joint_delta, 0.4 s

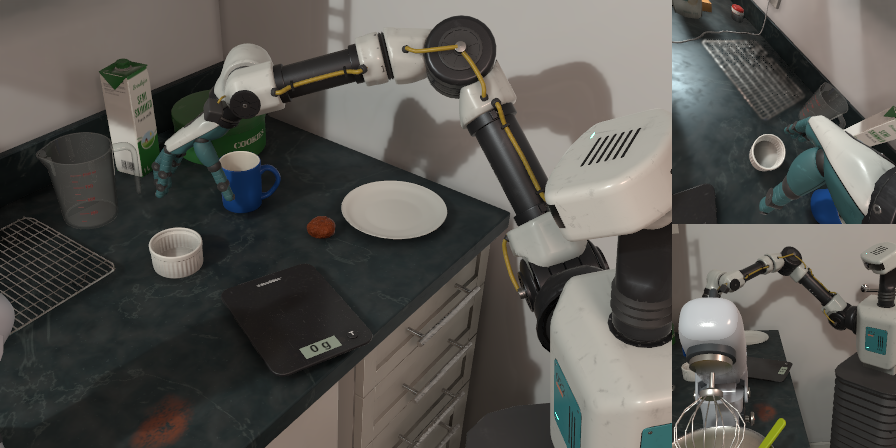R joints -10 139 84 137 -41 20, 560 -493 153, -3 15 -99, 94 -32 -7, 96, tips 15 -12 123, 21 106 124, 4 106 125, -13 107 122, -28 104 102. Torso joints 210. Camera 442 571 817, -9 -82 -57, -99 10 1

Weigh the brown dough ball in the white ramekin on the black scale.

R343540388638569442500t500500500i500500500
